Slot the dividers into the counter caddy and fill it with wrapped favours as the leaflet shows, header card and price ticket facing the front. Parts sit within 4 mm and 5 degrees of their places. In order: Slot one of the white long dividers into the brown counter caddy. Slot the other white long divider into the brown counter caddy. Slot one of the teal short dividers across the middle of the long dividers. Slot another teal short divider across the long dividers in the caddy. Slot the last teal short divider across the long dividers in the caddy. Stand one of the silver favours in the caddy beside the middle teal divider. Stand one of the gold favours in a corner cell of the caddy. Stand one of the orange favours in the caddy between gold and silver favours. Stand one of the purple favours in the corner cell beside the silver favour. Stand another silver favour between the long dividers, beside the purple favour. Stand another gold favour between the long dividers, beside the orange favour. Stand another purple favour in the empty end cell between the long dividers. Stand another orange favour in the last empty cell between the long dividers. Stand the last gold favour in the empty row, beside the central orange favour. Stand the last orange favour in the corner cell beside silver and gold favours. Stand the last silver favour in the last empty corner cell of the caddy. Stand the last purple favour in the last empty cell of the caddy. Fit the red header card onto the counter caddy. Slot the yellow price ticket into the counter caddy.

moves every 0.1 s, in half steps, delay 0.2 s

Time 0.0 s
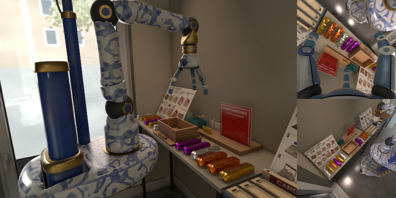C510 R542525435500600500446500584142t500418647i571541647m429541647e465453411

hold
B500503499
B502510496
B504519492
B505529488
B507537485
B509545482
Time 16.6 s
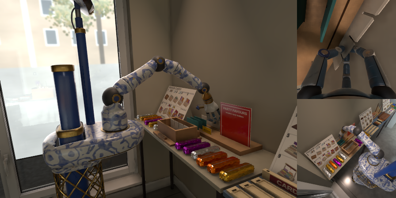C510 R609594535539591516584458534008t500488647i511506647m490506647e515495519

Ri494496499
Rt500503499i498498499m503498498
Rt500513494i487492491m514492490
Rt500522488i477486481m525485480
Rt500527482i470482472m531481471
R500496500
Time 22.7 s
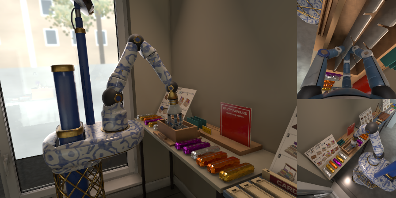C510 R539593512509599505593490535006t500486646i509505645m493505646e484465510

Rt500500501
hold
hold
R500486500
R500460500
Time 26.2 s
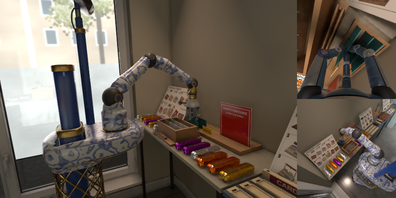C510 R572593543501600500593499538009t500488647i511506647m489506647e502489530

Rt500500499i495497499m501499499
Ri494496499
Rt500512493i488492492m514491491
Rt500523487i479487483m524485482
R500496500t500530482i471482472m532481472
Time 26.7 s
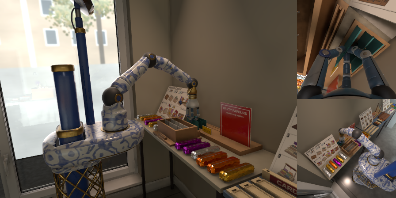C510 R572593543501600500593499538002t500489647i506504647m492505646e502489530

R500482500t500527482
R500466500502498499500t500526483m530481473
R497452499502494499500
R493444495500490500500
R484444490498478501500
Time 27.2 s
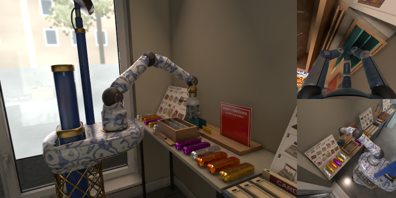C510 R571586543501600501592498539000t500492646i505505646m495505646e500486528

R478446486498468501500
R474448484498464501500
R473450482500464500500
R472456483500462500500e470468479
R472466484498462501500e473472482
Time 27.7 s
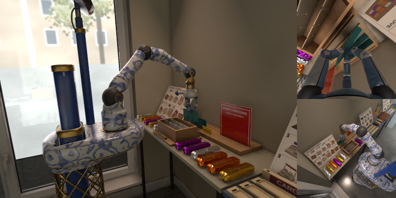C510 R566572540501600501578498562000t500492646i505505646m495505646e493475522

R472478484498464501500e480476481
R476490483498466501500
R476496483498464501500
R474498484499464503500
R472500484501464502500
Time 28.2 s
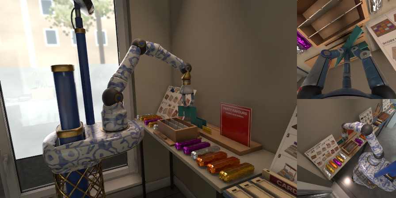C510 R559567535501600501554499584000t500492646i505505646m495505646e487469517

R474500484500464500500
R474498484500466500500
R474498484498466501500
R475500485498464501500
R474500484498464501500
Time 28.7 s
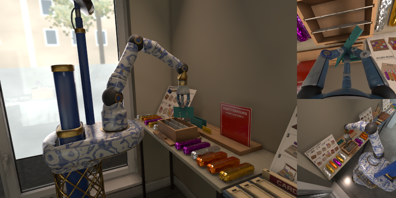C510 R552567531501600501524499597000t500492646i505505646m495505646e483464511

R474500484500464500500
R474498484500464500500
R474498484499466503500
R474498484498466501500
R476500483500464500500
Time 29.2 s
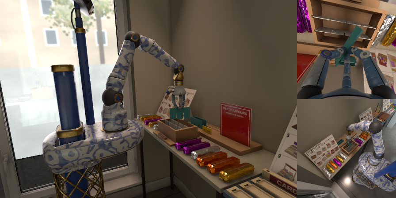C510 R545567527501600500491500600000t500492646i505505646m495505646e479461506

R474500484500466500500
R479498488498470501500
R484498490498478501500
R490500494501488502500
hold
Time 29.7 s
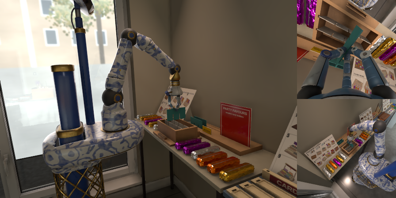C510 R540567523501600500464500593000t500492646i505505646m495505646e476458501

hold
hold
hold
R501510497497498499500
R501520497
R499522498
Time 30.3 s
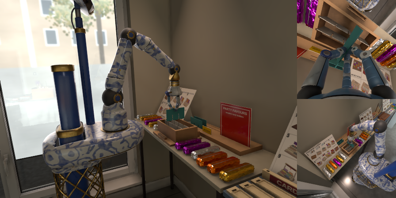C510 R539567523500600500462500593000t500492646i505505646m495505646e476459501

R499520498497500499500
R499516498
R499514498
hold
hold
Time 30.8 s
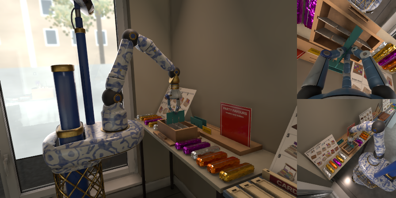C510 R539573522501600498462502592000t500492646i505505646m495505646e478460503

hold
hold
R500516500
R500534500
R503542501
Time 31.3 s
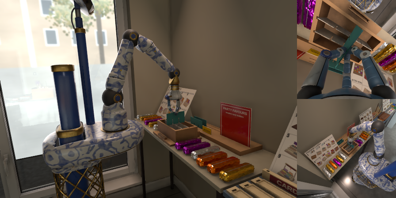C510 R539574522501600498462502592000t500492646i505505646m495505646e479460504

R500542500e521516521
R500542500502500499500e520516519
R500540500
R500532500
R500522500
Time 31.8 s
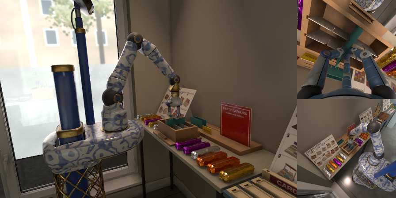C510 R539586522501600499462502592000t500492646i505505646m495505646e485464508

R500512500
hold
hold
hold
Rt500514493i484490489m516490489
Rt500500499i499500500m501500500
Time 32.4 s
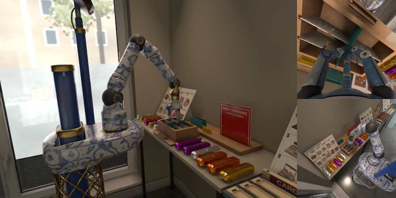C510 R539589522501600499462501592000t500492646i505505646m495505646e486465509

Rt500499500i501500500m499500500
Rt500499499i501500499m499500499
Rt500499499i501500499m499500499
Rt500498499i502501499m498501499
Rt500492500i507503500m493503500
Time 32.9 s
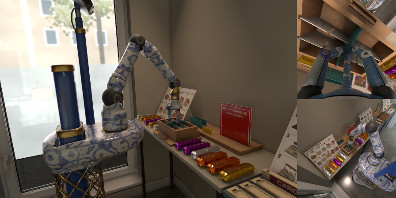C510 R539589522501600499462501592004t500489647i507506646m493506646e486465509

Rt500492500i508503500
Rt500495501m494502501
Rt500499500i506501501m494501501
Ri506501502m494501502
Ri507501503m493502503
R500488500501502502500i508502503m493502503
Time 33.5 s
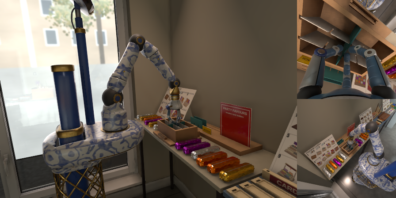C510 R539589522501600499462501592015t500482647i511508645m488508645e486465509

R504468503501504502500m492502503
R512464507500512500500i506502502m494501502
R522478514500526500500i501500500m499500500
R531494518500534500500i498499499m502499499
R534500519500536500500i497499499m503499499
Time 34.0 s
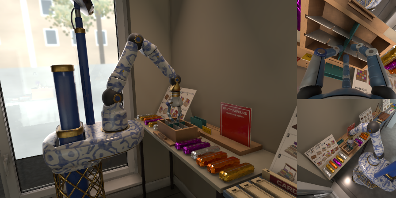C510 R542583524501600499471501596025t500482646i519510648m481510648e485464508

R532498520500536500500
R532498520502538499500
R532500520502538499500i499500500
R533500517501538497500
R533498517499536498500
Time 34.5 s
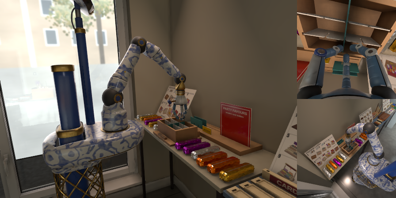C510 R550583529500600500504500600021t500482646i516509647m484509647e489469514

R532498520500536500500e511522528
R532500520502538499500
R532500520502538499500
R532498520502536499500
R534498519500536500500
